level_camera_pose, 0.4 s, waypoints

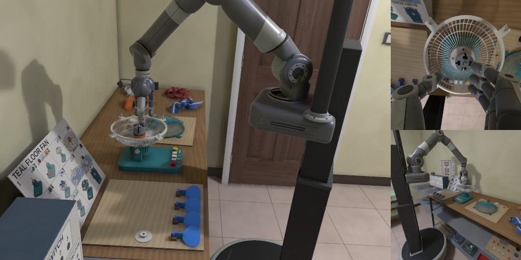R -193 562 1333, -1 100 3, -3 -3 100, 64, tips 0 -44 175, 30 42 178, 0 43 178, -30 42 178. Base. Camera 805, 2 42 91, 100 -6 0
R452641583499600503497497600064t500500500i500500500m500500500r500500500 B500500500

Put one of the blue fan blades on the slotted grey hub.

R452641583499600502497498600098t500476504i500535500m500521503r500535501
